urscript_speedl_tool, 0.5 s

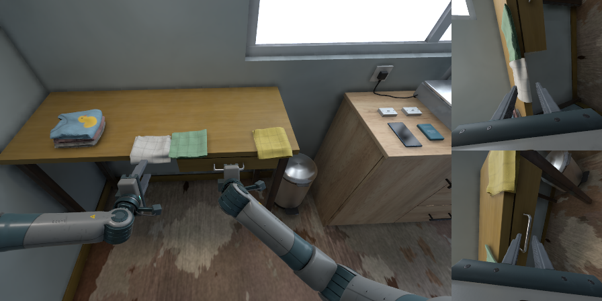R 15 697 497, -4 61 79, 3 79 -61, 30. L -290 647 472, -5 34 94, 1 94 -34, 51. Base. Head -3 49. Camera 1489, 0 75 66, 100 0 0

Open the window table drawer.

speedl(in_tool([-0.001, 0.001, 0.064, 0.00, 0.00, 0.00]), a=5) # right
rq_move(196) # right
speedl(in_tool([0.000, 0.000, 0.000, 0.00, 0.00, 0.00]), a=5) # left
rq_move(154) # left
set_base([0.000, 0.000, 0.000])
set_head([0.00, 0.00])
